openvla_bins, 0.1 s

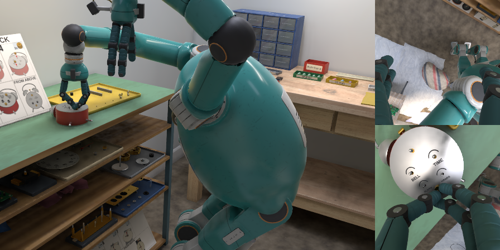R -380 -68 1486, -7 93 36, 99 2 14, 0, tips 0 -3 142, 12 10 145, -12 -1 143. L -143 -144 1005, -6 93 36, 11 -35 93, 126, tips 0 75 145, 12 -74 147, -12 -74 147. Base. Camera 559, 6 -93 -36

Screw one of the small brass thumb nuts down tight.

128 130 129 128 128 128 0 128 128 128 128 128 128 128 128 128 128 128 128 128 128 128 255 128 128 128 128 128 128 128 128 128 128 128 128
